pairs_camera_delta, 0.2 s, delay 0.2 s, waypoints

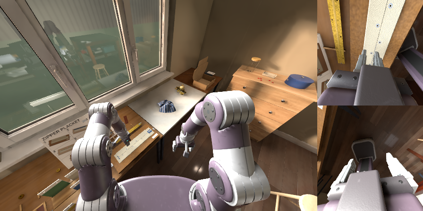R 150 276 670, 0 72 69, 100 -1 1, 94. L -258 307 859, 0 72 69, 72 48 -50, 24. Base. Camera 902, 0 -72 -69

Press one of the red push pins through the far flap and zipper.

R: position x=+0 y=-1 z=+1 rotation rx=+0.1 ry=+0.0 rz=+0.0 | L: position x=-64 y=+51 z=-49 rotation rx=-0.5 ry=-0.4 rz=-0.3 | base forward=+0 left=-1 turn_left=+0.0
